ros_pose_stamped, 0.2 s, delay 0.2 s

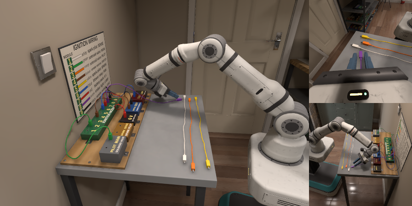R 569 -162 889, -63 -53 -57, -64 77 1, 22. Base. Camera 279 785 1350, 36 -81 -46, -92 -39 -4
pose: {position: {x: 0.5691, y: -0.1623, z: 0.8885}, orientation: {x: 0.305, y: -0.831, z: 0.155, w: 0.438}}
gripper: {position: 0.0215}
base: {forward: 0.0000, left: 0.0000, turn_left: 0.000}

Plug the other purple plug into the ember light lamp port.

pose: {position: {x: 0.5565, y: -0.1732, z: 0.8667}, orientation: {x: 0.300, y: -0.834, z: 0.152, w: 0.439}}
base: {forward: 0.0001, left: 0.0000, turn_left: 0.000}
